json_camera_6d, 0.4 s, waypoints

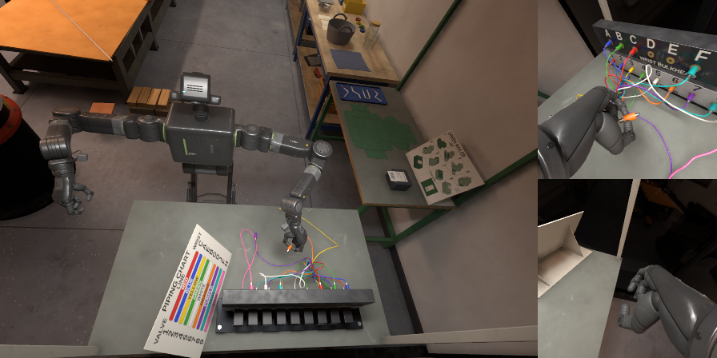R -666 99 905, 21 60 77, -14 80 -58, 15, tips 17 26 106, 17 68 108, 7 43 74, -10 40 66, -22 39 60. L 93 307 1103, -42 69 59, -83 -55 5, 2, tips 18 -34 105, 19 -58 107, 7 -45 62, -10 -43 56, -22 -42 50. Base. Camera 2057, 15 -56 -81
{"right": {"position": [-0.666, 0.099, 0.905], "rotation": [0.967, -0.013, -0.255, -0.143, 0.800, -0.583], "gripper": 0.015, "thumb": [0.017, 0.026, 0.106], "index": [0.017, 0.068, 0.108], "middle": [0.007, 0.043, 0.074], "ring": [-0.010, 0.040, 0.066], "little": [-0.022, 0.039, 0.060]}, "left": {"position": [0.093, 0.307, 1.103], "rotation": [-0.359, 0.468, -0.807, -0.833, -0.552, 0.051], "gripper": 0.002, "thumb": [0.018, -0.034, 0.105], "index": [0.019, -0.058, 0.107], "middle": [0.007, -0.045, 0.062], "ring": [-0.010, -0.043, 0.056], "little": [-0.022, -0.042, 0.050]}, "base": [0.000, 0.000, 0.000]}

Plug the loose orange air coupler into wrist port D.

{"right": {"position": [-0.666, 0.099, 0.905], "rotation": [0.967, -0.013, -0.255, -0.143, 0.800, -0.583], "gripper": 0.015, "thumb": [0.017, 0.026, 0.106], "index": [0.017, 0.069, 0.108], "middle": [0.007, 0.044, 0.073], "ring": [-0.010, 0.041, 0.066], "little": [-0.021, 0.039, 0.060]}, "left": {"position": [0.146, 0.358, 1.050], "rotation": [0.078, 0.592, -0.802, -0.942, -0.220, -0.254], "gripper": 0.000, "thumb": [0.018, -0.038, 0.103], "index": [0.020, -0.051, 0.104], "middle": [0.007, -0.045, 0.062], "ring": [-0.010, -0.043, 0.056], "little": [-0.022, -0.042, 0.050]}, "base": [0.000, 0.000, 0.000]}
